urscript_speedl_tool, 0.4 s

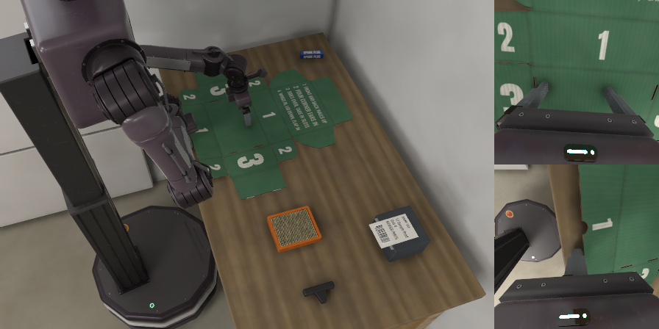R -192 1218 917, 23 97 7, 92 -24 30, 0. L -13 1220 1069, 11 99 3, 29 0 -96, 110. Base. Camera 1235, 0 82 57, 100 0 0

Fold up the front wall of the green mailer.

speedl(in_tool([0.001, 0.057, -0.047, -0.08, 0.01, 0.00]), a=5) # right
rq_move(255) # right
speedl(in_tool([-0.001, 0.000, -0.001, 0.00, 0.00, 0.00]), a=5) # left
rq_move(0) # left
set_base([0.000, 0.000, 0.000])
